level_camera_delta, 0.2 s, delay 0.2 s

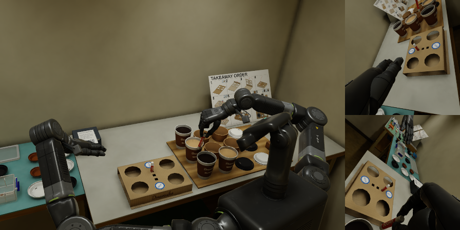R 183 710 1043, -22 97 10, -96 -20 -19, 2, tips 17 33 124, 16 55 126, 7 45 62, -10 43 56, -22 42 51. L -259 713 799, 0 100 0, -53 0 -85, 30, tips 56 -104 75, 26 -143 96, 4 -153 102, -18 -145 97, -40 -123 85. Base. Camera 933, 4 51 86, 100 -7 0

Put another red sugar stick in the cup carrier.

R405504460502500507498t500516494i503484493m500499501r499500500l501499501 L499500500500500500499t500500500i500500500m500500500l500500500 B500500500
